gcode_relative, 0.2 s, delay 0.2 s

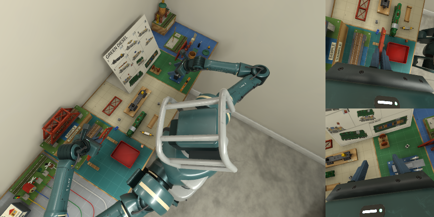R 386 -410 149, 64 8 -76, 13 -99 1, 70. L 381 194 187, 9 -51 -85, -99 -17 0, 6. Base. Camera 71 231 1057, 19 -39 -90, -77 -63 11

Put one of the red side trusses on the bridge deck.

T2 G91 G1 X42.1 Y9.5 Z-14.1 A0.0 B0.0 C0.0 S0.0
